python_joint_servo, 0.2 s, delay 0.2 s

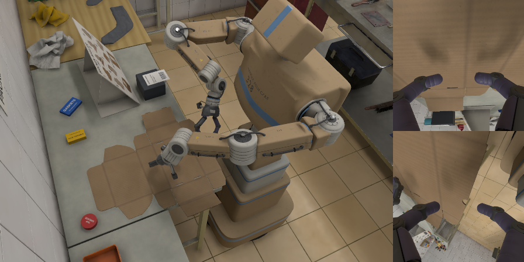R joints 98 15 -120 138 -42 -50 3, 298 -35 40, 38 50 -78, -88 -7 -47, 58, tips 0 -37 136, 0 37 137. L joints 91 -4 -106 40 -56 29 -36, 507 1 32, 0 -45 -89, 100 0 0, 47, tips 0 32 130, 0 -32 131. Torso joints 481. Base. Camera 728 680 1189, -28 -53 -80, -91 42 5
right.servo_j([1.713, 0.258, -2.090, 2.406, -0.733, -0.864, 0.046])
right.gripper.move(0.058)
right.move_thumb(0.000, -0.037, 0.136)
right.move_index(0.000, 0.037, 0.137)
left.servo_j([1.580, -0.074, -1.858, 0.702, -0.986, 0.513, -0.636])
left.gripper.move(0.047)
left.move_thumb(0.000, 0.032, 0.130)
left.move_index(0.000, -0.032, 0.131)
torso.move(0.481)
base.move(0.000, 0.000, 0.000)

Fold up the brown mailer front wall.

right.servo_j([1.672, 0.269, -2.092, 2.374, -0.705, -0.871, -0.018])
right.gripper.move(0.057)
right.move_thumb(0.000, -0.036, 0.136)
left.servo_j([1.561, -0.077, -1.865, 0.693, -0.972, 0.508, -0.640])
left.gripper.move(0.048)
